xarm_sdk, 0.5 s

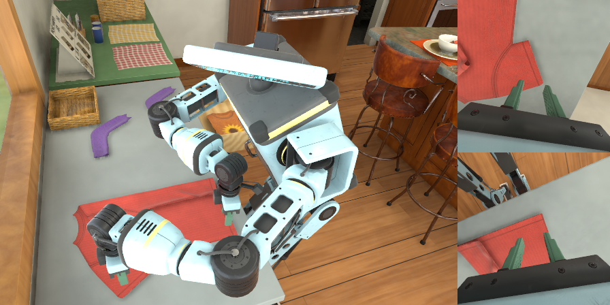R 244 138 875, 0 -1 -100, 13 99 -1, 40. L 575 242 877, -1 1 -100, 1 100 1, 40. Base. Camera 511 782 1741, -28 -70 -65, -94 33 5
right.set_servo_cartesian([244.4, 138.5, 875.1, -179.6, 0.3, 172.4])
right.set_gripper_position(312)
left.set_servo_cartesian([574.7, 242.0, 877.3, 179.5, -0.5, 179.6])
left.set_gripper_position(310)
base.move(0.0, 0.0, 0.0)

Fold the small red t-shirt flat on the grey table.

right.set_servo_cartesian([241.4, 151.1, 870.4, -179.5, 0.2, 180.2])
left.set_servo_cartesian([585.6, 239.6, 868.5, 179.5, -0.6, 179.7])
